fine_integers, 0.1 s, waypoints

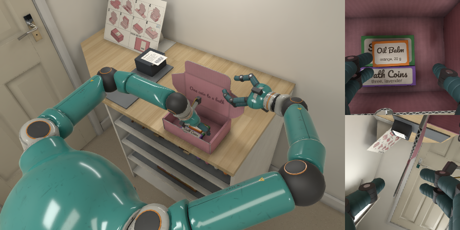R 637 -104 242, 17 96 -20, -91 8 -41, 48, tips 0 -33 145, 12 32 146, -12 32 146. L 538 -17 59, 41 -3 -91, -6 -100 0, 82, tips 0 51 146, 12 -48 147, -12 -48 147. Base. Camera -26 -443 913, 48 47 -74, 62 -78 -10
63672,-10377,24235,-14476,11182,6872,4775,0,-3327,14528,1151,3165,14647,-1151,3151,14624,53797,-1680,5909,30527,-922,6642,8222,0,5095,14578,1152,-4832,14709,-1152,-4844,14699,0,0,0

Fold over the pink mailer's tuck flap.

64038,-8407,23525,-14988,10312,6096,4793,0,-3356,14532,1152,3193,14649,-1151,3178,14625,52314,-2661,5841,30225,-1199,7546,9249,0,5626,14554,1151,-5472,14677,-1152,-5467,14662,25,52,8
